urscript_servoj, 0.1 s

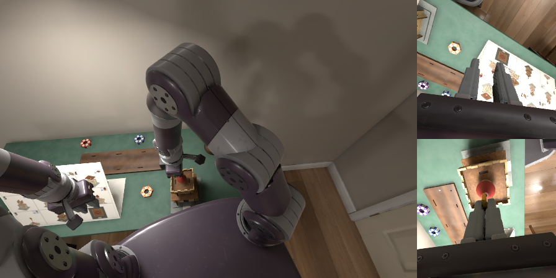R joints -34 32 9 127 -4 11 -38, 321 -15 1064, 3 0 -100, -97 25 -2, 7. L joints 19 3 26 133 0 17 -13, 280 267 1121, 1 0 -100, -10 100 0, 24. Torso joints 891. Base. Camera 7 -22 1753, 51 -18 -84, -34 -94 0
servoj([-0.5952, 0.5669, 0.1502, 2.2123, -0.0680, 0.1889, -0.6565]) # right
rq_move(237) # right
servoj([0.3377, 0.0575, 0.4570, 2.3283, -0.0053, 0.2883, -0.2334]) # left
rq_move(189) # left
set_torso([0.891])
set_base([0.000, 0.000, 0.0000])

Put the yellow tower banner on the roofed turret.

servoj([-0.5960, 0.5506, 0.1430, 2.2183, -0.0629, 0.2068, -0.6610]) # right
rq_move(232) # right
set_base([0.000, 0.000, 0.0004])
